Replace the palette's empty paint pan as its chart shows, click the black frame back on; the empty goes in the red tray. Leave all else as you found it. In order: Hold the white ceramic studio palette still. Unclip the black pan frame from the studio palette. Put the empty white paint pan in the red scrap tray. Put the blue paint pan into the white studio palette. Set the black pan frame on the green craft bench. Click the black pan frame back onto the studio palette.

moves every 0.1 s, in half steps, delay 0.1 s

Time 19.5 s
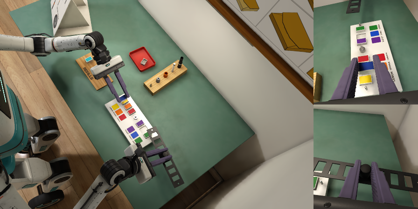C564 R533745316573557538547500412021e437733238 L489750372546563437418504443031e391743433

L563502424506500499500e558470442
L563506424506498500500
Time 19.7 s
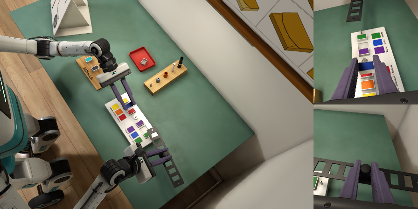C564 R533745316573557538547500412021e437733238 L496750364546564438417505444031e398740427

L563512424504498501500
L559520430504498501500
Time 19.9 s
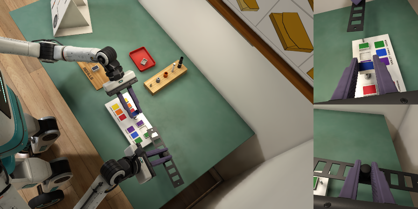C564 R533745316573557538547500412021e437733238 L502751355545566440418506444031e404736420

L543528450504498499500
L526530473
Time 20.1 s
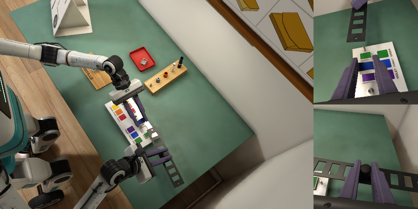C564 R533745316573557538547500412021e437733238 L508753348545567441418506444031e409731413

L512520489
L503508497502500500500
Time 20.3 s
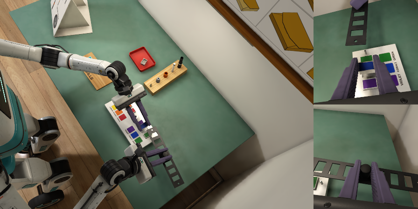C564 R533745316573557538547500412021e437733238 L510756345546567442418507443031e411730409

hold
hold
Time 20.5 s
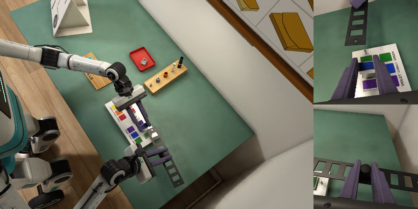C564 R533745316573557538547500412021e437733238 L511757345546567442418508443031e411730409

L501514504
L501524506500498500500
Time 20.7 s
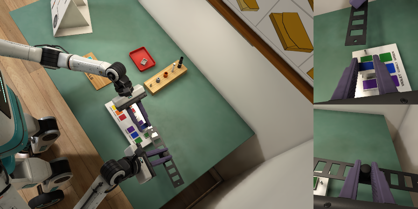C564 R533745316573557538547500412021e437733238 L511757345546567442418508444031e411730409

L501524504
L500518500
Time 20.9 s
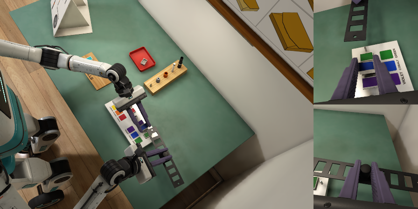C564 R533745316573557538547500412021e437733238 L511760346546567443418508443031e410731409

L500514500
L500508500
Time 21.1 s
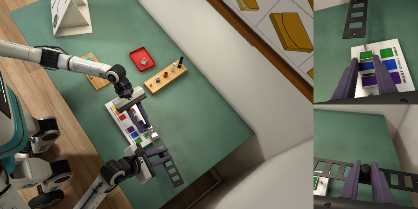C564 R533745316573557538547500412021e437733238 L511762346546568443418508443031e410732409

L500504498
L499502494
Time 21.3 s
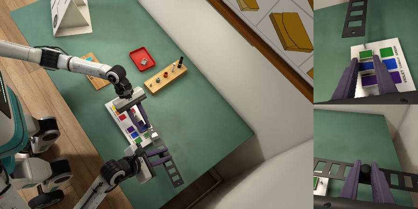C564 R533745316573557538547500412021e437733238 L511762346546567443418508443031e410732409

L499500494498500500500
L499502496496500501500
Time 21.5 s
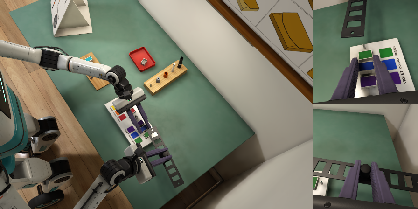C564 R533745316573557538547500412021e437733238 L511763345546567443418508443031e410732408

L500502500490500501500
L500504502485500500500
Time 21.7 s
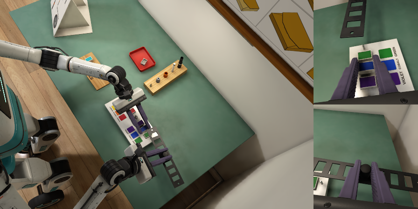C564 R533745316573557538547500412021e437733238 L511763345546566441418506443031e410732408

L499504504484500500500
L500504506484500500500
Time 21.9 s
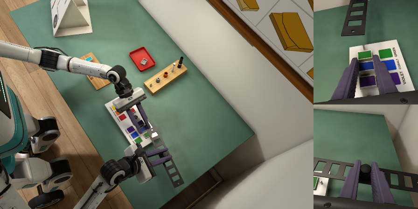C564 R533745316573557538547500412021e437733238 L511763345546563437418503442031e409734408

L501502504489500499500
hold
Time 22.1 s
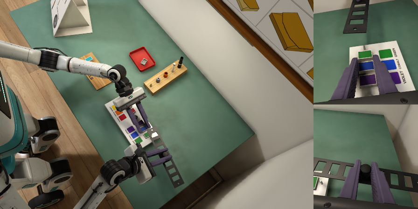C564 R533745316573557538547500412021e437733238 L511763346546558433418499442031e408735409

hold
L499502502500500502511
hold
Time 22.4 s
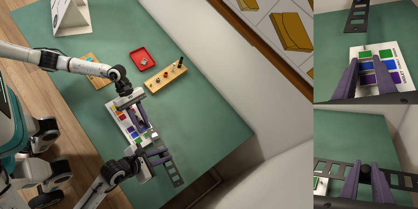C564 R533745316573557538547500412021e437733238 L511763346547558433418499442031e407736409

hold
hold
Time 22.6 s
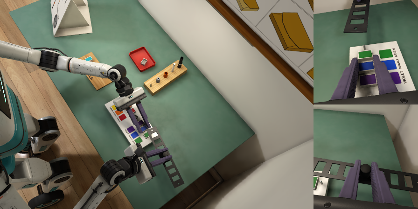C564 R533745316573557538547500412021e437733238 L511763346546558433418499442031e407736409

hold
hold
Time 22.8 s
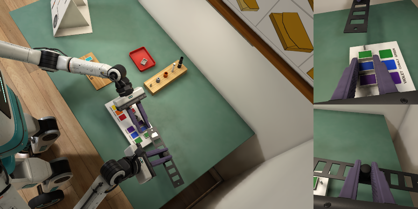C564 R533745316573557538547500412021e437733238 L511764346546558433418499442037e407736409

L500496500
L500478500
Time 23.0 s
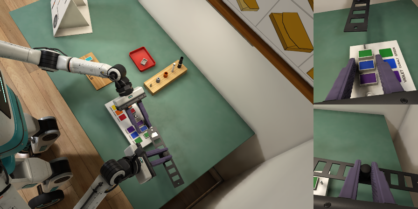C564 R533745316573557538547500412021e437733238 L511764346546558433418499442042e407736409

R499500502 L495460505e501496506
R489506523500498500500 L478452528e490506525
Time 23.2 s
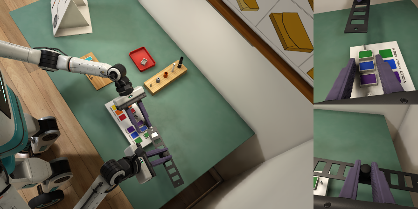C564 R533745316573557538547500412021e437733238 L511762346546558433418499442042e408735410

R479512547498496500500 L462454555e475516548
R466512568498494500500 L450468572e463522559
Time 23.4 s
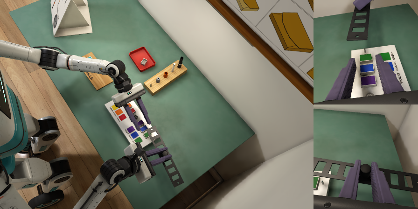C564 R532746318572557539548500412021e437734239 L509756349546558433418499442042e407736412

R455512584500494500500 L443480578500502500500e457526560
R448512589500492500500 L441488579
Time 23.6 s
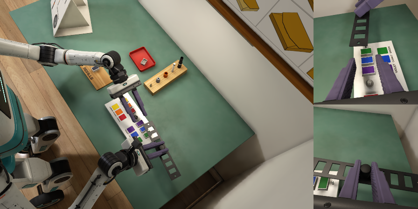C564 R529747325571558540549499413021e438736243 L504752357547558434419499442042e403738418

R446512588502492500500 L442490581500502500522
R441512585502490500500e501534551 L441490579
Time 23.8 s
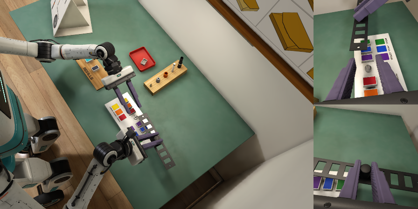C564 R523748335570558542552499414021e440740248 L497751365547558434418499442042e398741425

R437512584502490500500 L445490576
R436516582501490498500 L456490561
